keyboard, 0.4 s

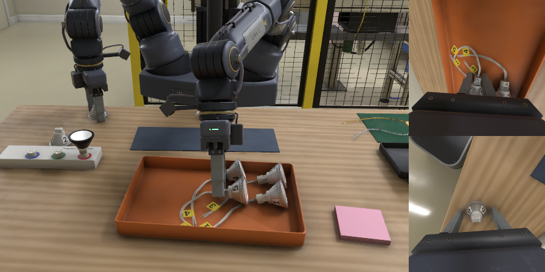R -276 438 923, 0 100 0, 48 0 -88, 66. L 27 419 571, 3 90 -43, 13 42 90, 23. Camera 450, 0 48 88, 100 0 0

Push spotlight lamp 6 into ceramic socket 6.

R> d1 x52 L> z4
